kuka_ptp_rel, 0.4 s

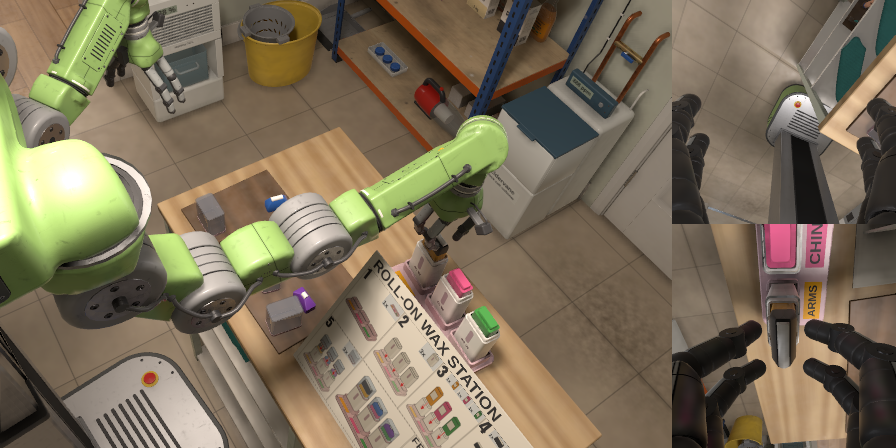R joints 8 37 38 31 132 133 -45, 653 -277 188, 0 1 -100, -98 20 0, 33, tips 19 -25 146, 18 24 146, -18 24 146, -18 -24 146. L joints 26 -38 93 62 110 159 -160, 392 347 195, 0 0 -100, 42 -91 0, 126, tips 18 74 147, 18 -74 147, -18 -74 147, -18 74 147. Torso joints 815. Base. Camera 14 -590 1133, 42 38 -82, 77 -63 10

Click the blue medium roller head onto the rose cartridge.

R: PTP_REL {A1 -5.09, A2 -7.85, A3 9.64, A4 2.36, A5 -5.70, A6 7.76, A7 0.17}
R: GRIP(61.0)
R: SET_thumb({thumb_x 0.0, thumb_y -11.9, thumb_z 0.1})
R: SET_index({index_x 0.0, index_y 12.5, index_z 0.0})
R: SET_middle({middle_x 0.0, middle_y 12.5, middle_z 0.0})
R: SET_ring({ring_x 0.0, ring_y -12.5, ring_z 0.1})
L: PTP_REL {A1 0.02, A2 0.05, A3 -0.01, A4 -0.05, A5 0.01, A6 0.00, A7 -0.02}
